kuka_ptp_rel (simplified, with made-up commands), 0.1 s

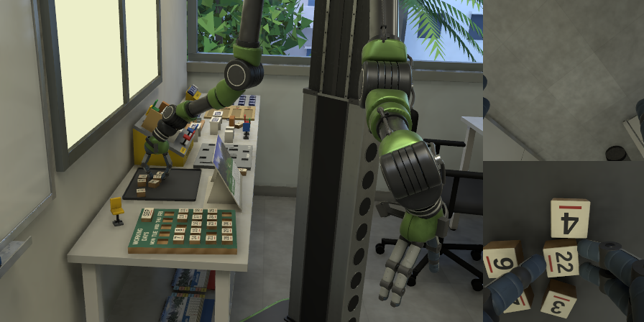R joints 74 -1 64 41 -36 116, 224 -565 31, 0 0 -100, -79 61 0, 27, tips 0 -24 146, 12 20 147, -12 21 147. L joints 41 32 53 -28 -115 -46, 442 594 234, 0 0 -100, -100 0 0, 126, tips 0 75 145, 12 -74 147, -12 -74 147. Torso joints 840. Base. Camera 1198 956 720, -64 -69 -33, -74 67 3

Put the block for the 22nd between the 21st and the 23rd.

R: PTP_REL {A1 0.02, A2 -0.78, A3 2.25, A4 -1.24, A5 -1.14, A6 1.54}
R: GRIP(10.6)
R: SET_thumb({thumb_x 0.0, thumb_y 3.5, thumb_z -1.1})
R: SET_index({index_x 0.0, index_y -3.0, index_z -1.0})
R: SET_middle({middle_x 0.0, middle_y -3.0, middle_z -1.0})
